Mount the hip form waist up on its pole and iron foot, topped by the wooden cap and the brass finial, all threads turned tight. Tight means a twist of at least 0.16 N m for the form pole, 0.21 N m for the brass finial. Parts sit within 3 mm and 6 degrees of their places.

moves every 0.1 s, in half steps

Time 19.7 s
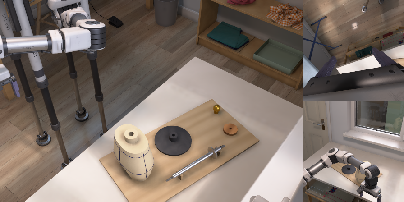C546 R374721458500600499577500564110e451683501

hold
B504500503
B516501509
B532502518
B545504526
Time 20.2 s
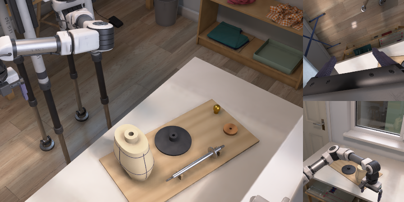C546 R386720452501600499574500567110e459683499

B554504532
B558505534
B557505534
B551504530
B540503524
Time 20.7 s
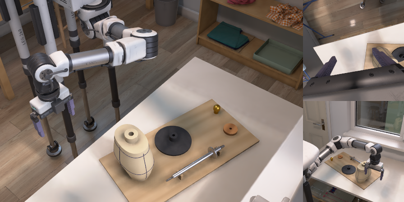C546 R429721434500600499566500575110e495683490

B526502516
B511501507
hold
hold
hold
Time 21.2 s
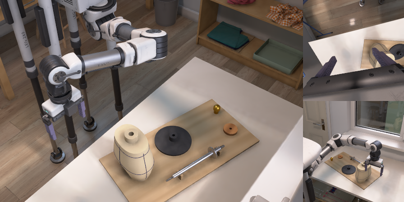C546 R435720433500600499564500577110e503683488

hold
hold
hold
R509500500500496500486
R521502497501492498473
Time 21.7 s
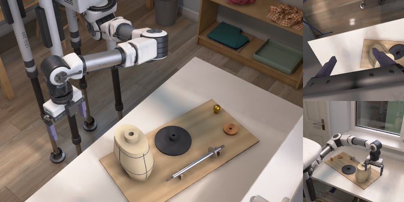C546 R436721432501600499563500578110e504683489

R540502495499486497500
R555502491500482496460
R576504489501474494500
R590504487501468494462
R601506488503466493500
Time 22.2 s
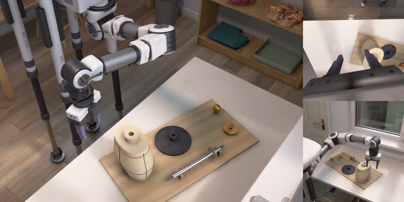C546 R455722430505600501544497590058e510682495

R603506487503464493477
R604504485503462493500
R604504485503464493493
R603506487503464493500
R603510489503464493500
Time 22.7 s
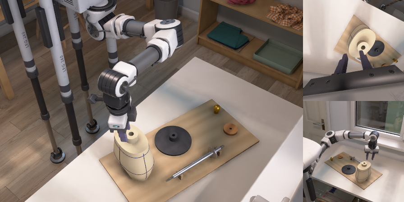C546 R483723426510599507511492599036e516682501

R598518489504464491500
R594528489505464494500
R589540489505464494500
R587550490505464494500e504514497
R579558491505464494500e498508495
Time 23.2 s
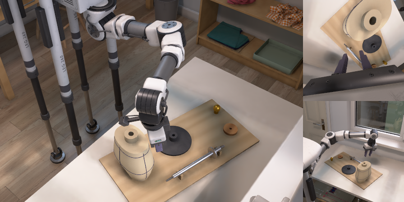C546 R508733423512598516476487596036e519685502

R577562492505464494500e498518490
R572564492506466496500e497532483
R570562491505468498500
R559552492504472497500
R545540495504478497500
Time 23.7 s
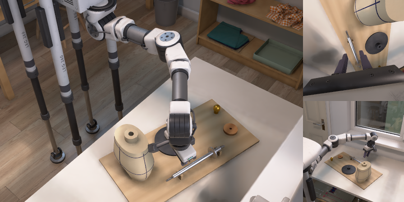C546 R525749421508597524449483584036e517692498

R532528498504486497500
R519518498501492498500
R510510498501496498500
hold
R500500500500500500500
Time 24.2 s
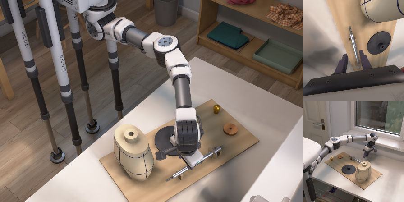C546 R529752421508596526444482581036e516695495

hold
hold
hold
R503506504502500496497
R507512508503502493496
R511524514507504490500
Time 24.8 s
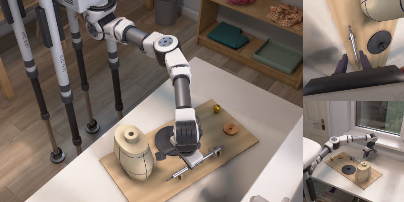C546 R530753421510596527444483581036e516696496

R515536520511504485500
R520548527514504480500
R523556531515504478500
R523558531514504480500
R519556529512504484500
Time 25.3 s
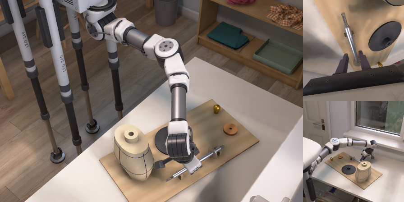C546 R535766428527589537444483581032e517700496

R516546523508504488500
R512536517505502494500
R506524510
R502516505
R501508503
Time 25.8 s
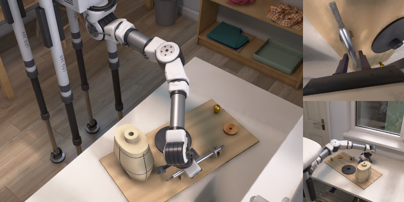C546 R538775432533585541445482581032e518703497

hold
hold
R498500499500500500468
hold
hold
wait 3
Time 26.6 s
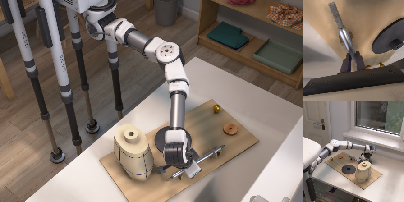C546 R538775432532585541445483581015e518704497

hold
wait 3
R500490500
R500480500
R499464502497498501500
R496454500496498505500
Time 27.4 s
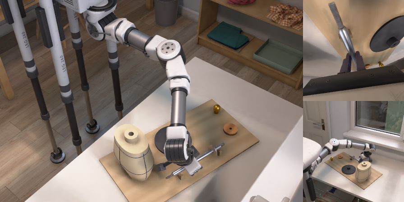C546 R537771433531587539444483581015e519702498

R490440498491498509500
R486436498489496515500
R482434500484496519500
R481440502481496522500
R481442502477494525500
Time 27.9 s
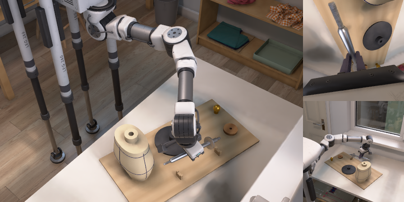C546 R533755432514595526444486582015e524693506

R481446502476494526500
R482446505478494527500
R483448508478496527500
R486448511476496526500
R490450513476496526500
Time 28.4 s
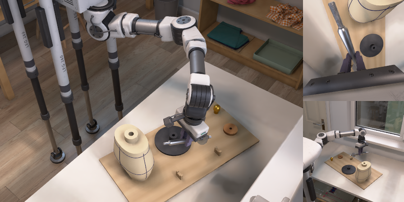C546 R529741434488599505444490582015e532691520

R490452515476496526500
R492456516477496529500
R493462519477496529500
R497468521476496526500
R498474523476498526500
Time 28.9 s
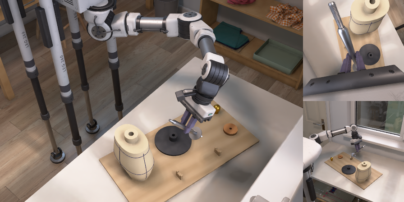C546 R527732439463591482443493582015e538696536

R501478525476498526500
R503486526476498528500
R504492529477498529500
R504496529477498529500
R506498529476498526500
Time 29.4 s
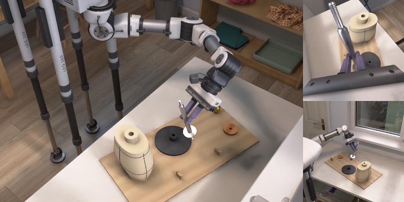C546 R528729446442572463443497582015e542711551

R506498529476500526500
R506500529479500526500
R504502524482500520500
R504504520486500516500
R505502513490500511500
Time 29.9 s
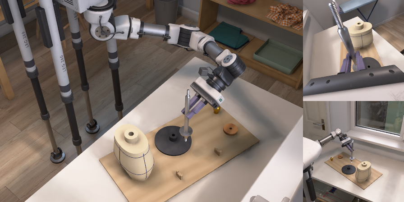C546 R529730453430553452443500582015e540726562

R503500508494500508500
hold
R501500503499500502500
hold
hold
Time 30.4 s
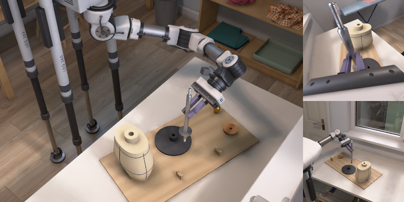C546 R530730454429550451443500582015e540729563

R495498506
R487498514499500502500
R476500526
R469502534
R469504536
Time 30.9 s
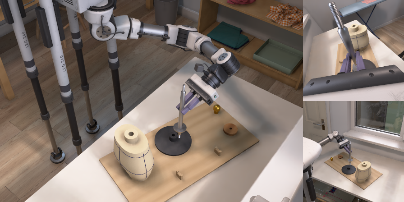C546 R524731460429550451443500582015e538731568

R472504531499500502500
R481502522
R488502512
R495500506
hold
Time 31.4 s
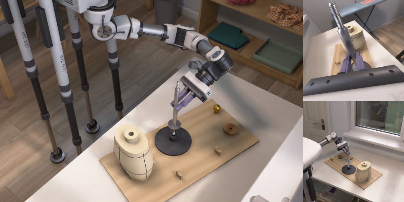C546 R521732464428549451443500582015e537734574

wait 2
R500500500
R501502498
R501506498
R500508500
R502510501
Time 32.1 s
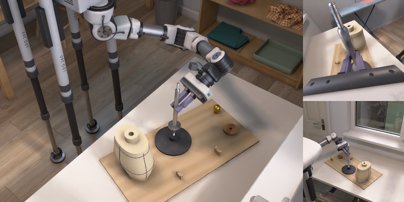C546 R521734463428549451443500582015e537735574

R502510501
R500510500
R500508500
R500508500
R500510500
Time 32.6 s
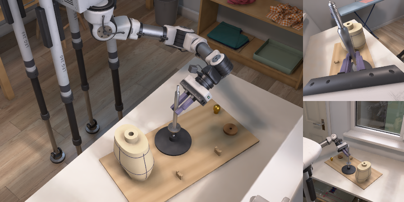C546 R521737463428549451443499582015e536737574

R500508500498500499500
hold
R502498501
hold
hold
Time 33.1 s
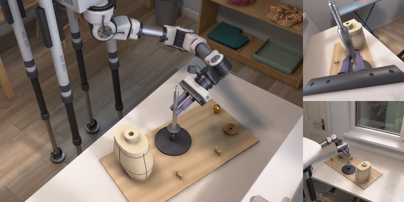C546 R520737463429550451443500582015e536737574

hold
hold
hold
R504500502499500502515
hold
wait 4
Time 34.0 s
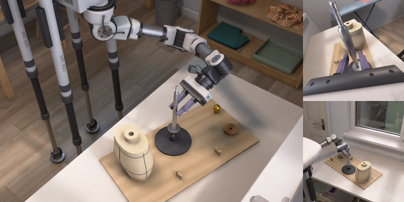C546 R521737464428549450443500582030e536737574

R500498500501500498500
R498492499504500495500
R496482498506500492505
R496472498509500486500
R496462498513500482500
